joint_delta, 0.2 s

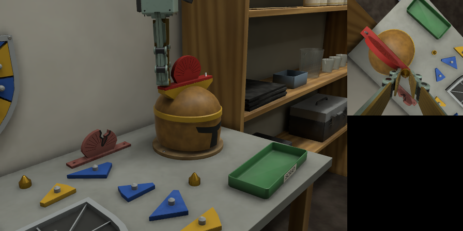R joints -43 52 79 0 49 5, 708 627 239, 0 0 -100, -62 79 0, 26. Torso joints 212. Camera 49 1241 420, 68 -67 -32, -71 -71 -3

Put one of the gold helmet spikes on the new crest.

R499501498500501341514
